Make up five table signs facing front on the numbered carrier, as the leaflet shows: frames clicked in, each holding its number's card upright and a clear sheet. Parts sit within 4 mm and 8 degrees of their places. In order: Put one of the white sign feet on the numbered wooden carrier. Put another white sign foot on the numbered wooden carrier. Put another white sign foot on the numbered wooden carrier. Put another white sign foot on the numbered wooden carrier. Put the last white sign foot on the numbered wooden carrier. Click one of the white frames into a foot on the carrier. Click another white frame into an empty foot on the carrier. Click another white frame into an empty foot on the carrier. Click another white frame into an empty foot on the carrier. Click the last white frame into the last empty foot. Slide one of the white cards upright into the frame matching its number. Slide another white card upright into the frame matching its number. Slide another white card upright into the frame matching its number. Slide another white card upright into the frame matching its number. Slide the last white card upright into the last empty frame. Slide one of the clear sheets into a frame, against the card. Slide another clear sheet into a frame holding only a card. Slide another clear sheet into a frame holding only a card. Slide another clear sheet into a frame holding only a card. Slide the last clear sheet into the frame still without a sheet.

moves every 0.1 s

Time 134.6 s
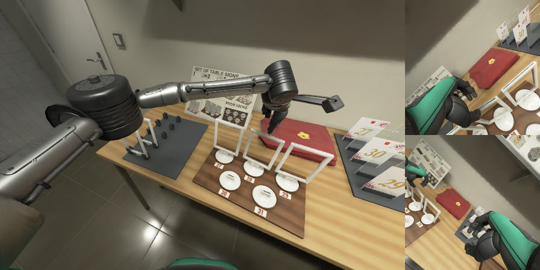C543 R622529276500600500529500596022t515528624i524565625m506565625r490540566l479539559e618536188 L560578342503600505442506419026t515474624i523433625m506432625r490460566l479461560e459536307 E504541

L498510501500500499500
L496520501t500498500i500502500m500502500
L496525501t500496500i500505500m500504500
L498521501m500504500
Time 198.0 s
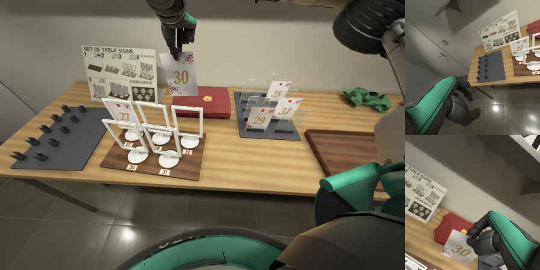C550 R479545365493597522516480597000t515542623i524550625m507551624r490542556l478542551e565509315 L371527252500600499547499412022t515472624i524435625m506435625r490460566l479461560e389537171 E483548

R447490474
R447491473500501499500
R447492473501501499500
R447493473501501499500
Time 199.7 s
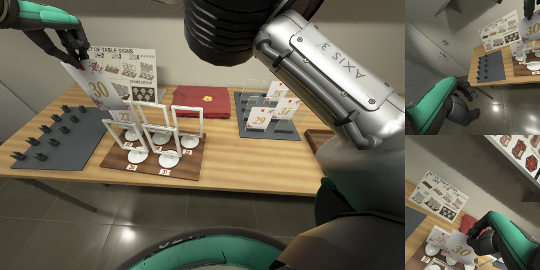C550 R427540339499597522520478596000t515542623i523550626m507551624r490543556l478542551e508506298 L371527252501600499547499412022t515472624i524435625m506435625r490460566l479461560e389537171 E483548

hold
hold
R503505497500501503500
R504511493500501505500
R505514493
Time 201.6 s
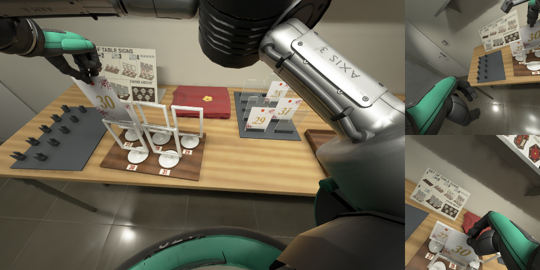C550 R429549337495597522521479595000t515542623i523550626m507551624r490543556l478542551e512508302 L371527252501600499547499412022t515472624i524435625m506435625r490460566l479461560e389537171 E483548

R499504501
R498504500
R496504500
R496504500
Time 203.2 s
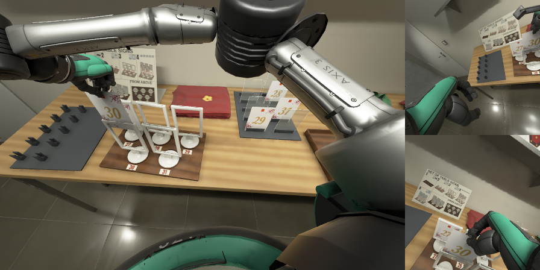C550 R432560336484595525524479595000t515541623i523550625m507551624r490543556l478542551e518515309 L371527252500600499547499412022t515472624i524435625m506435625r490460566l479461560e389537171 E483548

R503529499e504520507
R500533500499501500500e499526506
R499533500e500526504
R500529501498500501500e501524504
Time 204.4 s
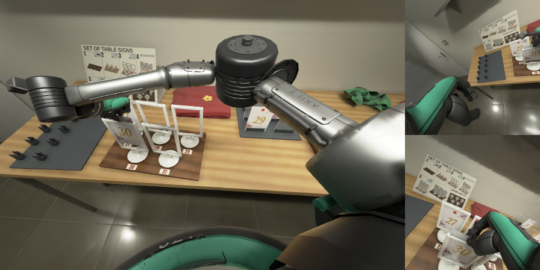C550 R432581337483596521525484595000t515541623i523550625m507551624r490543556l478542551e519532312 L371527252501600499547499412022t515472624i524435625m506435625r490460566l479461560e389537171 E483548

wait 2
Rt506531483i494480490m498484491
R501499499t502511496i498493497m499494497
Rt500499500i500501500m500501500
Rt500499500i500501500
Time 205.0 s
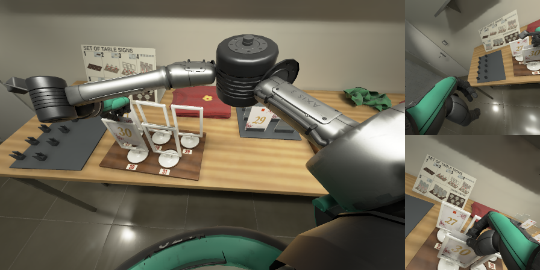C550 R432581336483596521525484595000t515539624i524551626m506551625r490543556l478542551e519532312 L371527252501600499547499412022t515472624i524435625m506435625r490460566l479461560e389537171 E483548

R500499500t500499500i500502500m500502500
Rt500499500i500502500m500502500
Rt500495500i500507500m500506500r500499501l500499501
Rt500488500i500515500m500511500r500499502l500500503
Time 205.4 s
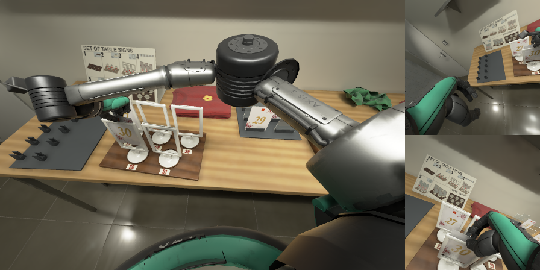C550 R432581336483596521525484595003t515537624i524554626m506555625r490542556l478541551e519531312 L371527252501600499547499412022t515472624i524435625m506435625r490460566l479461560e389537171 E483548

Rt500490500i500511499m500510500r500498506l500499504
Rt500495500r500499504l501497504
R502494501i500501500l501498504
R505482502r500500502l501499504
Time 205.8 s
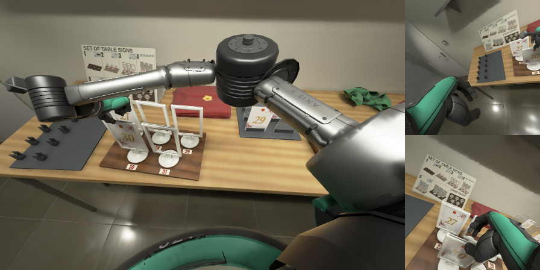C550 R432580337483596521525484595022t515528624i524565625m506565625r490541561l478539556e519531312 L371527252501600499547499412022t515472624i524435625m506435625r490460566l479461560e389537171 E483548

R515476508
R532483517500499499500r500500502
R547495524500498498500r500500502
R554501527500498497500r500500502
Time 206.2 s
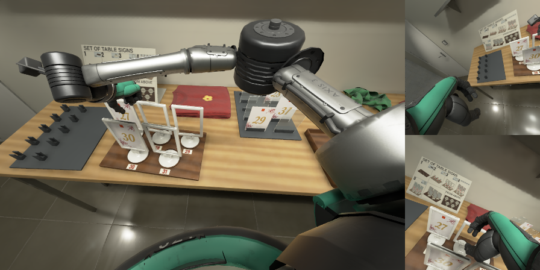C550 R444574342484596521523483596022t515528624i524565625m506565625r490541564l479539559e531527317 L371527252501600499547499412022t515472624i524435625m506435625r490460566l479461560e389537171 E483548

R554503527500499497500r500500502
R552503527500499497500r500500502e552503508
R551503527500498498500e551502504
R552503527500498498500e553500500
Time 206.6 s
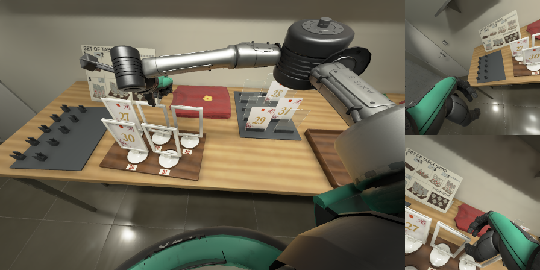C550 R465576353486597521521482596022t515528624i524565625m506565625r490540566l479539559e552528320 L371527252501600499547499412022t515472624i524435625m506435625r490460566l479461560e389537171 E483548

R553503526500498497500e549500497
R553503526500498496500e547502494
R549503525500498497500e545500491
R543500523e537498490
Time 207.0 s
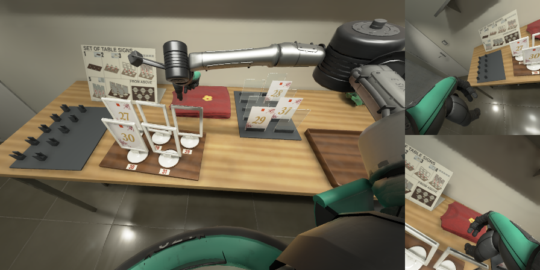C550 R486577363490597520517481597022t515528624i524565625m506565625r490540566l479539559e572528318 L371527252501600499547499412022t515472624i524435625m506435625r490460566l479461560e389537171 E483548

R532502516e526502492
R517503508e512502496
Re502499499
R499499500
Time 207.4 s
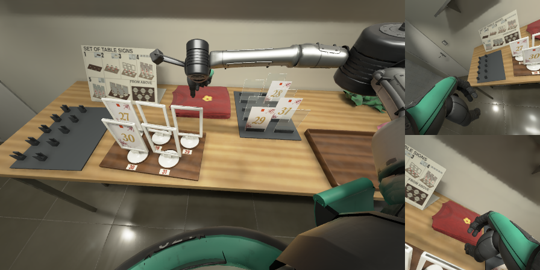C550 R494578368490597520517481597022t515528624i524565625m506565625r490540566l479539559e579528315 L371527252500600499547499412022t515472624i524435625m506435625r490460566l479461560e389537171 E483548

hold
hold
B503492499
B509478498
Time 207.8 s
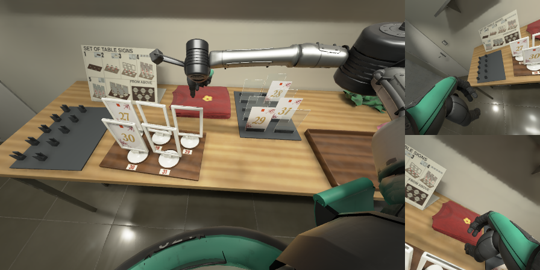C550 R494577368490597521517481597022t515528624i524565625m506565625r490540566l479539559e579528316 L371527252501600499547499412022t515472624i524435625m506435625r490460566l479461560e390537172 E483548

B515463497
B518456496
B518455495
B515462496
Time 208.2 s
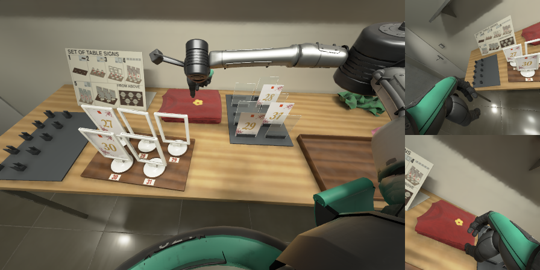C550 R494578367490597520517482597022t515528624i524565625m506565625r490540566l479539559e578527315 L371527252500600498547499412022t515472624i524435625m506435625r490460566l479461560e388537170 E483548

B510476497
hold
hold
hold
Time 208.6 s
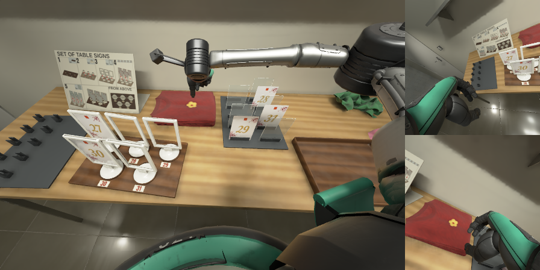C550 R494578368490597520517482597022t515528624i524565625m506565625r490540566l479539559e579528315 L371527252500600498547499412022t515472624i524435625m506435625r490460566l479461560e389537171 E483548

hold
hold
hold
hold
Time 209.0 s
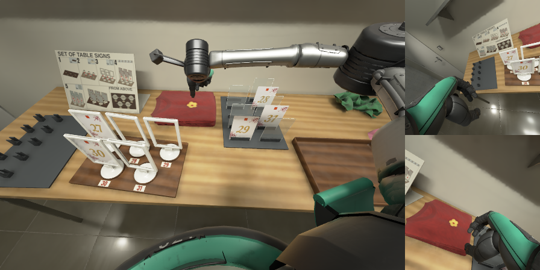C550 R494578368490597520517482597022t515528624i524565625m506565625r490540566l479539559e578527315 L371527252500600499547499412022t515472624i524435625m506435625r490460566l479461560e389537171 E483548

hold
hold
hold
R514502507
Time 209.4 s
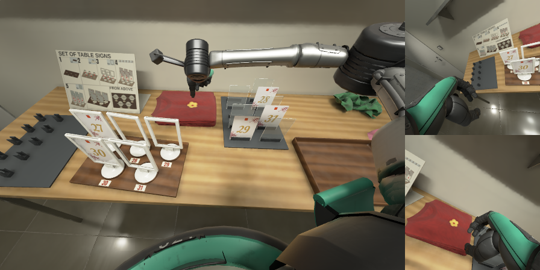C550 R494578368490597520517481597022t515528624i524565625m506565625r490540566l479539559e579528316 L371527252501600499547499412022t515472624i524435625m506435625r490460566l479461560e389537171 E483548

R528505514500499499500
R541507521500499498500
R547507524500498498500
R551508526500499498500
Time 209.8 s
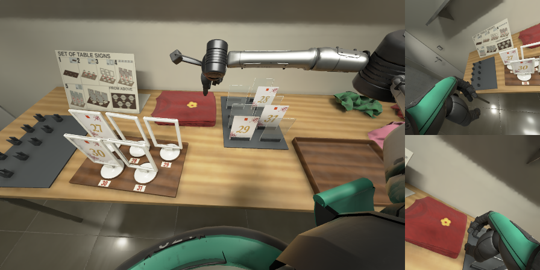C550 R508580375492598520515481597022t515528624i524565625m506565625r490540566l479539559e589529311 L371527252501600499547499412022t515472624i524435625m506435625r490460566l479461560e389537171 E483548

R552508526500499498500
R552508526500499498500
R553508527500498498500
R553509527501498498500
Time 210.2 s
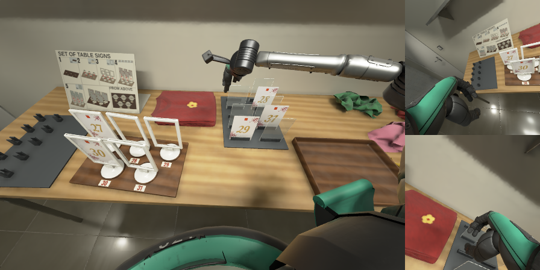C550 R529583385494598519512481597022t515528624i524565625m506565625r490540566l479539559e600531304 L371527252501600499547499412022t515472624i524435625m506435625r490460566l479461560e389537171 E483548

R552509526501499498500
R552508526500499498500e513500488
R551508526500499498500
R552507527501498498500
